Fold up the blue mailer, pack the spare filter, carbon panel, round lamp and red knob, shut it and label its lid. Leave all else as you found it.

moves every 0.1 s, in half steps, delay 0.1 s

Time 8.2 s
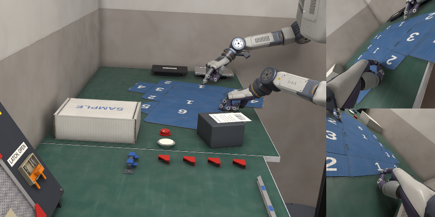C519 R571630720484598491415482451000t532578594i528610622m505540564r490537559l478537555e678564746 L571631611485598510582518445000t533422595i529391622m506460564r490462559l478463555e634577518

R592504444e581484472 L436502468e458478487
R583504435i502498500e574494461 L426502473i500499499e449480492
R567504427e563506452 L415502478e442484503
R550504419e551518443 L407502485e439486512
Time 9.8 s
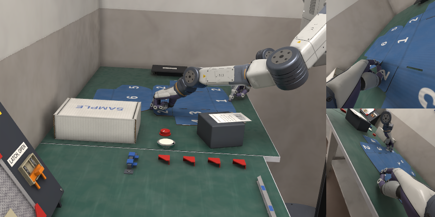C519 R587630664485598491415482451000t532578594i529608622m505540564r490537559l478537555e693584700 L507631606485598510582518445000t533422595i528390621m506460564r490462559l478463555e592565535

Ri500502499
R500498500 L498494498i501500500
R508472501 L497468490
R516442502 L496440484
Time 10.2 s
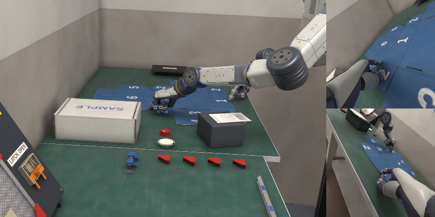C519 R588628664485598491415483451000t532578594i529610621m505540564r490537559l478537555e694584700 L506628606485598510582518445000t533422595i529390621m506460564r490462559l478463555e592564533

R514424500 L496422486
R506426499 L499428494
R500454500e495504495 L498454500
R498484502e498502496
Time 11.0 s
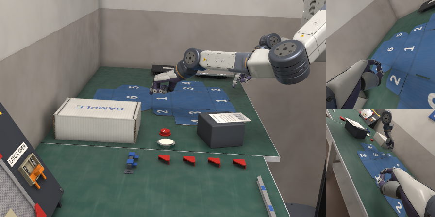C519 R589615664485599491415483450000t532578594i529610621m505540564r490537559l478537555e695583699 L506615604485598510582518445000t533422595i529390621m506460564r490462559l478463555e591559529

Lt498517517i495501501m500499502r500500501
Lt493543529i491503502m500499505r500499503l501500501
Lt489570528i490504502m501498507l501499503
Lt487567515i492503502m501499506r500498505
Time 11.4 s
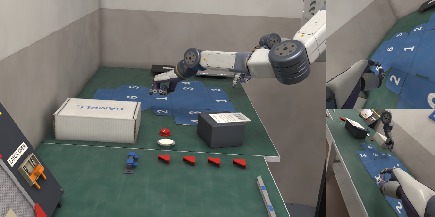C519 R589615664485599491415483450000t532578594i529610621m505540564r490537559l478537555e695583699 L506615604485598510582518445007t530447617i522391623m506459567r490462560l478463555e591559529

Lt488550501i495502501m501498505r500499504l501500502
Lt492528495m500498504l500500501
Ll500500501
Lr500499501
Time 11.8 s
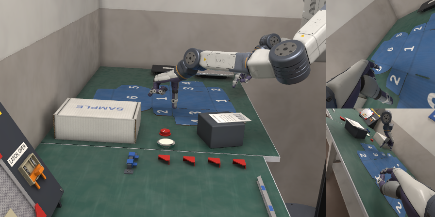C519 R589615664485599491415483450000t532578594i529610621m505540564r490537559l478537555e695583699 L506615604485598510582518445068t516509624i516395624m506457574r490461565l478462558e591559529

Rt500498503i499499500m500500501 Lr500499501l501499501
Rt499483517i497499501m500499514r500500504l500499501 Lr500499501
Rt494457530i495497502m500513543r500501532l501495514
Rt489431528i493494503m499547558r498525557l499508542
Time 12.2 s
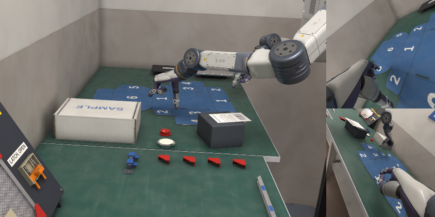C519 R589615664485599491415483450000t532570604i527610622m505538572r490537561l478537556e695583699 L506615604485598510582518445072t515512623i516396624m506456575r490460566l479461559e591559529

Rt487434515i495496502m499558545r496557558l495544552
Rt487448500m499549520r497568532l492567534
Rt492471495m499524502l496554509
Rm500515500r501521498l499527495
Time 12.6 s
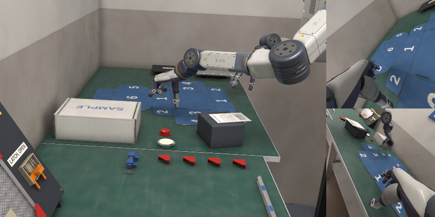C519 R589615664485599491415483450089t518497625i521605624m504595626r487594624l473585610e695583699 L506615604485598510582518445072t515513623i516396624m506456575r490460566l479461559e591559529

Rr501507498l500510496
Rm500506500l500506497
Rl499505497
hold
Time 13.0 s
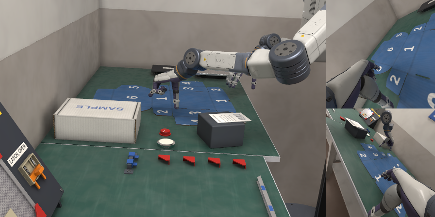C519 R589615664485599491415483450096t515488623i521605624m504606625r488607621l473601604e695583699 L506615604485598510582518445072t515513623i516396624m506456575r490460566l479461559e591559529

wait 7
R465500512502490500500 L535502522498500496500t500497501i500503501
R432498523504482498500 L572504541497502494500t500488501i500512501
R412498525503478496500 L587508554497504492500
R409498515503476496500e372530544 L587508554497504492500t500488500i500511497
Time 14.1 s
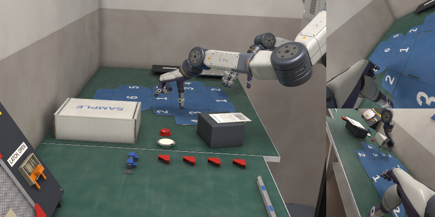C519 R581615667487599492419485443096t515488623i521605624m504606625r488607621l473601604e679588708 L515615609488599509582515444060t515505625i516404626m506456575r490460566l479461559e594562528

R408498505505474495500e371524530 L589508553497504492500t500491496i500510489
R411498495505474495500 L591506551497504492500t500489490i500513482
R410500491505472495500 L591506551495504491500t500487483i500511485
R414500489505472495500 L587506552495504491500i500503493e508522519
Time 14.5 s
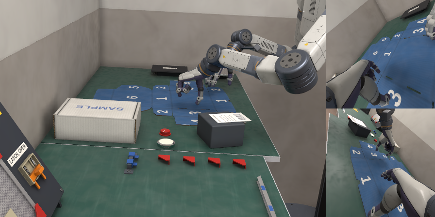C519 R562615668492599494430490429096t515488623i521605624m504606625r488607621l473601604e652592714 L534617620493600506581509442038t516491618i516421612m506456575r490460566l479461559e598568530

R416500486506472497500 L589508553497502490500t500496492i501503499e509522521
R421500484506470497500 L589506553497502492500t500497497i500502500
R427500483505470495500 L591506551497504492500t499500502i500502499m500500499
R434498484505470495500 L589506551497504492500t500493498i501508497m500500497r500500498l500500499
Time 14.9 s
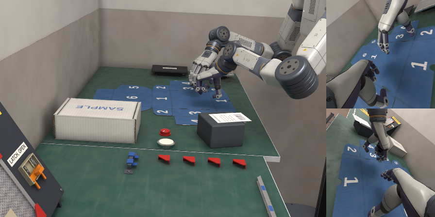C519 R545615665496600497447495415096t515488623i521605624m504606625r488607621l473601604e629588714 L553618630499600504580503440028t516484607i516424608m506456575r490460566l479461559e600573536

R438500488505470495500 L589508553497504492500t500498499i500500499m500500499r500500501l500500501
R445506493506472497500 L585510552495504493500i500499500m500500501r500500501
R461528497504480498500 L568530542495504493500r500500501l500500501
R482550498502490498500 L546546527e515520522
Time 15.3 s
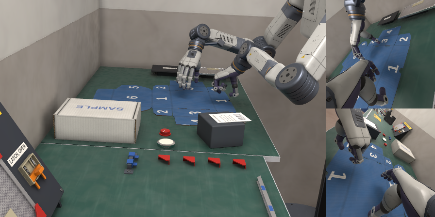C519 R533616663500600500465500406096t515488623i521605624m504606625r488607621l473602604e613583711 L571620641504600501578497438025t516481606i516426607m506456574r490460566l479461560e604580544

R494552499 L524536513
R498542498
R500536500500500502500 L500502500
R500532500
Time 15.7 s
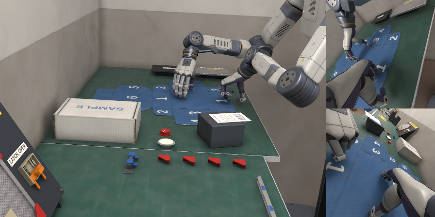C519 R531625663501600501468501405096t515488623i521605624m504606625r488607621l473602604e613584710 L576626643506600500578495437026t516481606i516425607m506456574r490460566l479461560e605581545

R502528502
hold
hold
Rm498501502
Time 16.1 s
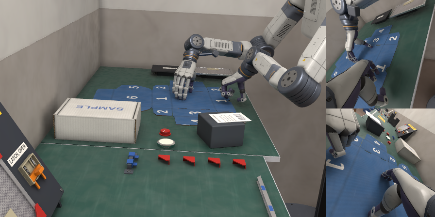C519 R531626663498600498468498405096t515487622i521605624m505606624r488607621l473602604e614584710 L576626643505600500578496437026t516481606i516425607m506456574r490460566l479461560e605581545

Rt500501501
hold
hold
Rt500502500m498502502 L492502501
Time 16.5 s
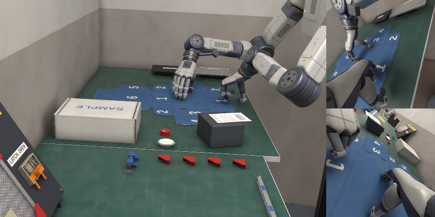C519 R531626663498600498468497405096t515487623i521605624m505605625r488607621l473602603e614584710 L576626643505600500578496437026t516481606i516425607m506456574r490460566l479461560e605581545

hold
hold
Rm497503502
hold
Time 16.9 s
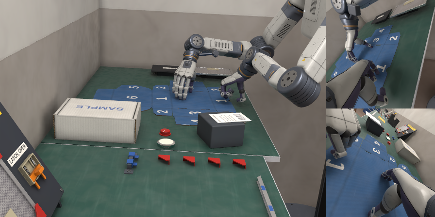C519 R531626663498600498468497405096t515488622i521605624m505606625r488607621l472602603e614584710 L576626643505600500578496437026t516481606i516425607m506456574r490460566l479461560e605581545

Rt500502500
Rt500503500m497503501 Li503505503
Rt500504501
Rt500505501m497503500 Li504510496
Li503510496
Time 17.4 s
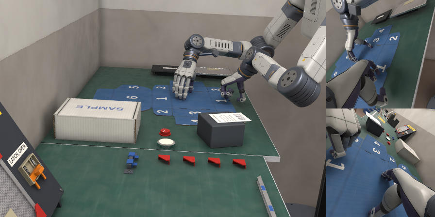C519 R531626663498600498468497405096t515489622i521605624m504606626r488607621l472602603e614584710 L576626643505600500578496437024t516481606i519429610m506456574r490460566l479461560e605581545

Rt500504501 Li502510495
Li501509495
Li501509494
Rm497503501 Li500508494
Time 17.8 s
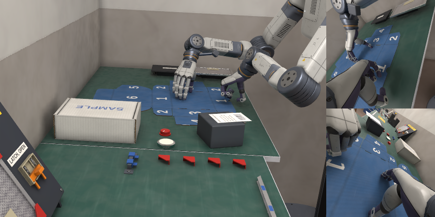C519 R531626663498600498468497405096t515489622i521605624m504606625r488607621l472603603e614584710 L576626643505600500578496437017t516481606i522443601m506456574r490460566l479461560e605581545

Li499508493
Li499507493
Rm496503501 Li499506493
Li499506492
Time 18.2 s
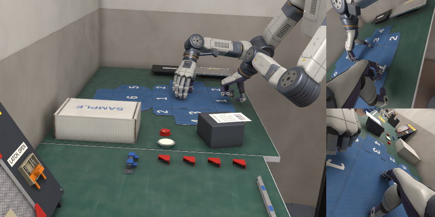C519 R532626663498600498468497405096t515489622i521605624m504606625r488607621l472603603e614584710 L576626643505600500578496437012t516481606i521452594m506456574r490460566l479461560e605581545

Li499505492
Rt501504501 Li499505492
Li500504492
Li500504492
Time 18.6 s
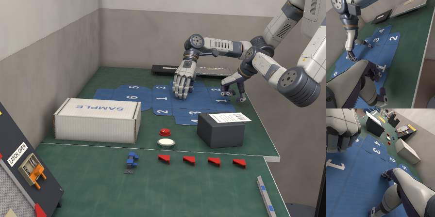C519 R532626663498600498469497405096t515489623i521605624m504606625r488607621l472603603e614584710 L576626643505600500578496437009t516481606i520458584m506456574r490460566l479461560e605581545

Li500503492
Rm497503500 Li500502492
Li500502492
Li500501493
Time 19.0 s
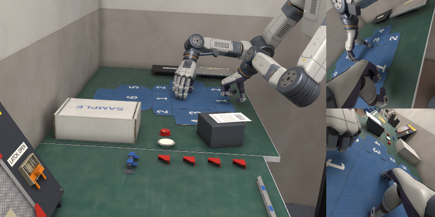C519 R532626663498600498469498405096t515489623i521605624m504606625r488607621l472603603e614584710 L576626643505600500578496437007t516481606i520462574m506456574r490460566l479461560e605581545

Li500500494
Li500498496
Li500498497
Rm497502501 Li500497498
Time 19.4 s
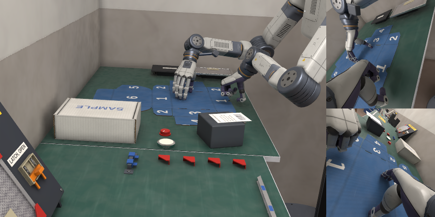C519 R532626663498600498469498405096t515489623i521605624m504607625r488607621l472603603e614584710 L576626643505600500578496437008t516481606i520461566m506456574r490460566l479461560e605581545

Li500497498
Li500498498
Rm497502502
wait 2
Rt501503501
R502524502m497503501 L494510499500500498500
R507524507 L490530497501500496500
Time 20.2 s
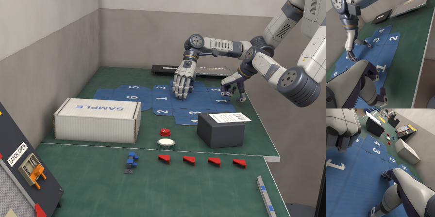C519 R532626663498600498469497405096t515490623i521605624m504606626r488607621l472603603e614584710 L576626643505600500578496437009t516481606i520458563m506456574r490460566l479461560e605581545

R511524511 L486540498501500494500
L484530498
Rt503500500m499500500 L482512500
Rt504500500m500499500 L482506500
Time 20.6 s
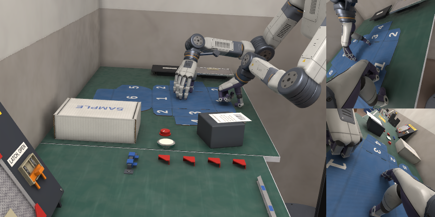C519 R532626664498600499468498405096t513493623i521605624m502610626r488607621l472603603e615584711 L574631643508600501578494437009t516481606i520458563m506456574r490460566l479461560e605581545

Rm501497500 L484504500499500504500
Rt505499500m501496501 L488502500500500512500
Rm502495501 L490500499499500522500t499499500
Rt504500501m502495502 L490496499498500532500
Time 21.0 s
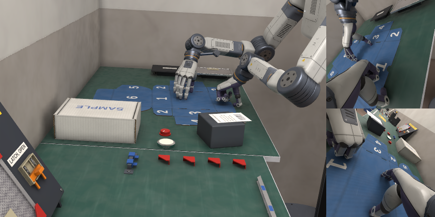C519 R533626664498600500468499405096t515492623i521605624m502610624r488607621l472603603e615584711 L572631643503600500578498437011t518483607i520458563m506456574r490460566l479461560e606582545

Rt504501501m502494502 L490494499499500536500
Rm502493502 L490490499499500538500
R505524505t504500500m503492503 L490488499499500538500e524510495
L490484501499500536500e518508498
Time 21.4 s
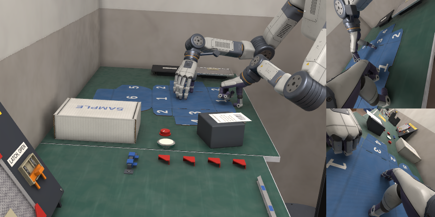C519 R532626664498600500468499405096t516492624i521605624m502610624r488607621l472603603e615584711 L571629642478598499576516437012t520484608i520458563m506456574r490460566l479461560e612585544

Rm503491503 L488482501500500530500e514506498
Rt502500500m503490503 L486482502500500520500e506502499
Rm503489502 L482480500
Rm504489502 L478476501500500500500
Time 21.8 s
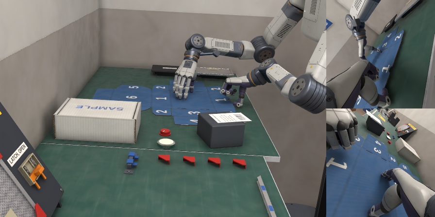C519 R532626664498600499467498405096t517491623i521605624m502610625r488607621l472603603e615585711 L570626642462592499572529437013t520485608i520458563m506456574r490460566l479461560e614585544

Rm504488502 L472472499501498494500
Rt502501500m504488502 L470468500501496492500
L466466500503494492500
Rt502502500m504488503 L462468499503490494500
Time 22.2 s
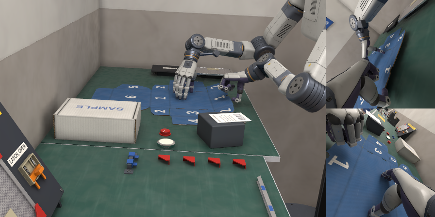C519 R532626664497600499467498406096t516490623i521605624m503608625r488607621l472603603e615585711 L567620642466594499575526439013t520485608i520458563m506456574r490460566l479461560e611584545

L455470498505488495500
Rt502502500 L453472496505486493500
Rt501501500 L449478496505484491500
Rm504488502 L443486495503484492500e474490515
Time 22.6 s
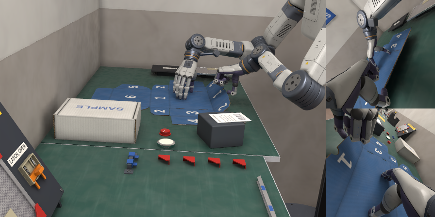C519 R532626664497600499467498406096t516491623i521605624m504607625r488607621l472603603e615585711 L561614642472596500581524446012t519484607i520458563m506456574r490460566l479461560e607583547

L441494493503484492500e474490515
L439498494503482494500e480492515
R506524501 L443504495505484493500e484496516
R504524500 L445512495503488494500
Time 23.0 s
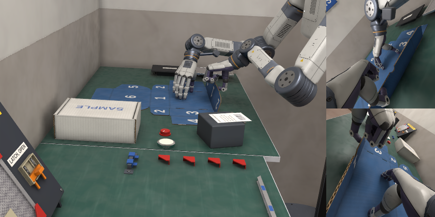C519 R532626664497600499467498406096t517490622i521605624m504607625r488607621l472603603e615585711 L551613641477597499588520457010t518482607i520458563m506456574r490460566l479461560e603581550

R501524496t500502500 L451520496501492492500
L457526495501496490500
Rt499502501 L467526496501498492500
L481520496
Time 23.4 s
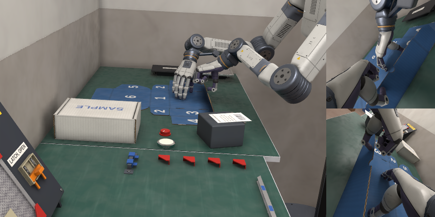C519 R531626663497600498467498406096t517490622i521605624m505603625r488607621l472603603e614585710 L542616640483599500591515461009t517481606i520458563m506456574r490460566l479461560e600580553

Rt498502501m501493503
Rm501494503
Rt497502500m501495503
Rt498502500m501496502
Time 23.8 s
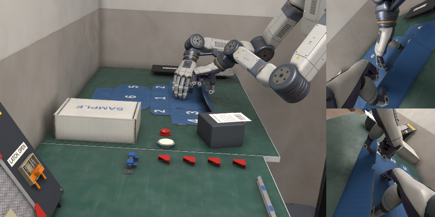C519 R531626663497600498467497406096t516490623i521605624m505603626r488607621l472603603e614585710 L541617640484599500591515462009t517481606i520458563m506456574r490460566l479461560e600580553

Rt498502500 L498502498
Rt498502500m501497502 L520486500499502506500
Rm501498502 L550464498500504512500
L555458485505494511500
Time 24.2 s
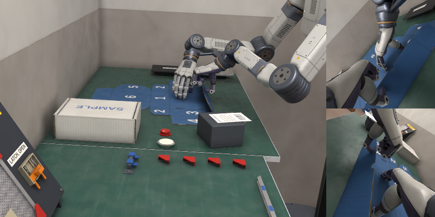C519 R531626663497600498467497406096t516491623i521605624m505603626r488607621l472603603e615585710 L545615640481598499590517461010t517482607i520458563m506456574r490460566l479461560e603581551

Rm500499501 L540468467513482506500e536510467
L532482448517476506500e545508454
Rm500500501 L532490434513478508500
L536498421507482511500
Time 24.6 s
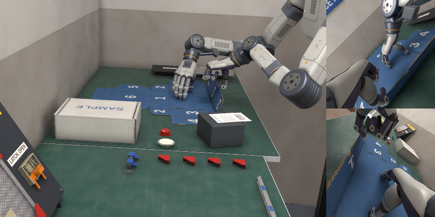C519 R531626663498600498467497406096t516491623i521605624m505604626r488607621l472603603e615584710 L554608632475597505593526474009t516481607i520458563m506456574r490460566l479461560e612583542

Rm500501501 L538502415506488515500
L539504410504490518500e570480413
Rm500502501 L541506410502488518500e568470415
L527504440501492512500e546476446
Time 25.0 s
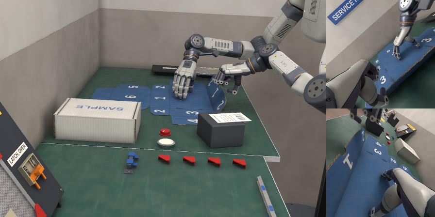C519 R532626663498600498467498405096t515491623i521605624m504604625r488607621l472603603e614585710 L562608614463593506591538484009t516481607i520458563m506456574r490460566l479461560e626580524

Rm500503501 L509504477
hold
Rm501504501
L494502501
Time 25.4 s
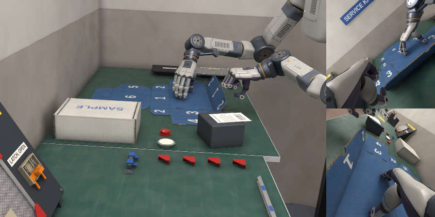C519 R532626664498600498467498405096t515491623i521605624m504604625r488607621l472603603e614584710 L565608609459591506590541486009t516481607i520458563m506456574r490460566l479461560e629578522

hold
Rm500505501
hold
hold
Rm500506501
Rt499500500
Rm500506500
Rm500507500
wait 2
Rm500507499
Rt499500500m500508499
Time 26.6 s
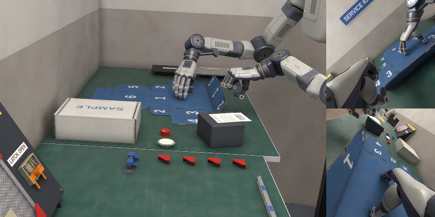C519 R532626664498600498467498405096t515492623i521605624m504605626r488607621l472603603e615584710 L564608609459591506590541486009t516481607i520458563m506456574r490460566l479461560e629578522

Rt499500500
Rt500501500
Rt500501500
hold
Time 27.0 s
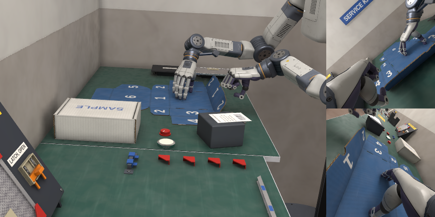C519 R532626664498600499468499405096t515492622i521605624m504611624r488607621l472603603e614584710 L564608609459591506590541486009t516481607i520458563m506456574r490460566l479461560e629578522

Rm500501501
L488520500
Rm499499501 L468556498500504500500
Rt501500500 L453568498500508498500
Rm500498501 L449540498500514498500
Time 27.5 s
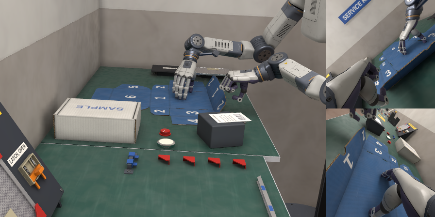C519 R532626664498600499468499405096t515492622i521605624m504611624r488607621l472603603e614584710 L561615609460591506590541484009t516481607i520458563m506456574r490460566l479461560e628578522

Rm500497502 L446504505499520494500
Rm500497502 L437486510497528488500e431460482
Rm500496502 L430480519496532482500e412452489
Rm500495502 L429482529494534481500e409452501
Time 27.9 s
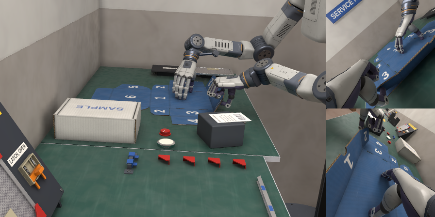C519 R532626663498600499468498405096t515491622i521605624m504610625r488607621l472603603e614584710 L548615611468594511588534467010t516482607i520458563m506456574r490460566l479461560e615571520

L441486542494536483500e415456515
Rm500494502 L454488550495538489500e424460520
L470492554497538492500e434466522
Rm500493503 L483494561500538496500e442470523
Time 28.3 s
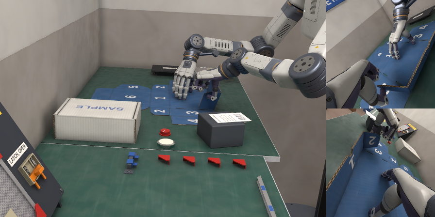C519 R532626663498600499468498405096t515491622i521605624m504609625r488607621l472603603e614584710 L540613619479597513580525446010t516482607i520458563m506456574r490460566l479461560e599563523

L494498561500538498500
Rm500492503 L506500562500538500500
L518502560500538500500
Rm500491502 L530506559502540500500
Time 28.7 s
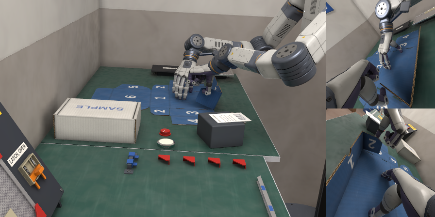C519 R532626663498600499468498405096t515490622i521605624m504609625r488607621l472603603e614584710 L540612632484597518563524426010t516481607i520458563m506456574r490460566l479461560e590558529

L535508552502540498500
Rm500490502 L540512545500538498500
L532512532500530500500
Rm500490502 L516510516500516500500
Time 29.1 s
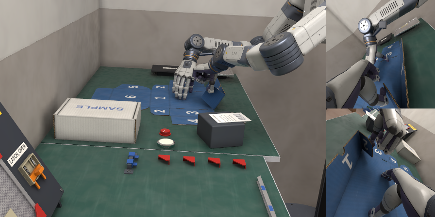C519 R531626663498600498468498405096t515490622i521605624m504609625r488607621l472603603e614584710 L548614642489597522540524412009t516481607i520458563m506456574r490460566l479461560e583552533

Rm500489502 L502504504
hold
hold
Rm500488503
